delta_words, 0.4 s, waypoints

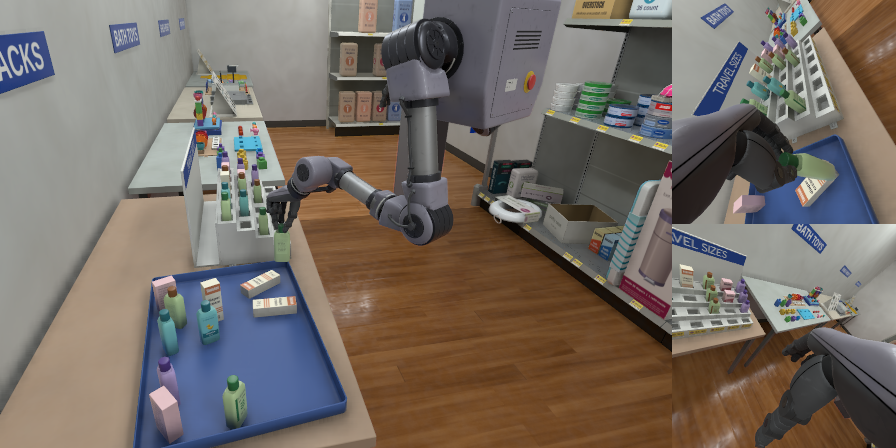R 219 273 1501, 0 100 0, -70 0 72, 96, tips 15 -12 123, 26 105 124, 5 106 125, -16 106 122, -40 102 103. L -138 538 1071, -20 97 -11, 60 3 -80, 14, tips 15 -30 124, 22 -60 126, 5 -59 125, -12 -43 56, -28 -40 51. Base. Camera 742, 1 44 90, 100 -3 0

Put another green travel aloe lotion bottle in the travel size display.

R right 0 tipaway 0 L left 9 up 9 away 60 tipaway 1 cw 27 tipright 1 close 14t502488497i499508498m500505498r500500500l500500500 B500500500
